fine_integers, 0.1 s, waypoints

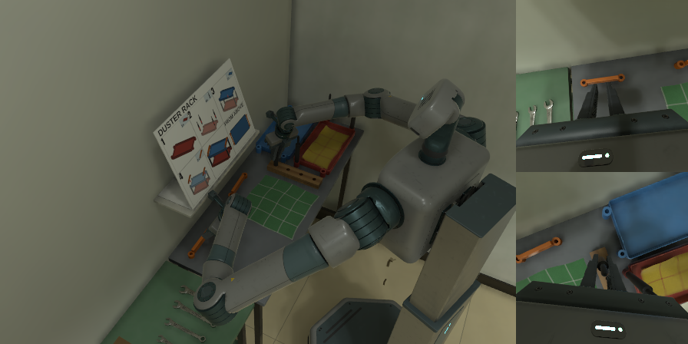R 728 -81 78, 25 -4 -97, -15 -99 0, 19. L 583 382 94, 48 19 -85, 36 -93 0, 20. Base. Camera -320 914 1474, 53 -45 -72, -66 -75 -1
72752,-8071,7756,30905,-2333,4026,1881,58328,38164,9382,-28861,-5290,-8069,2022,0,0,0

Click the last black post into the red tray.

72738,-8046,7761,30822,-2559,4051,0,58341,38136,9431,-28893,-5168,-8051,2022,7,-30,0
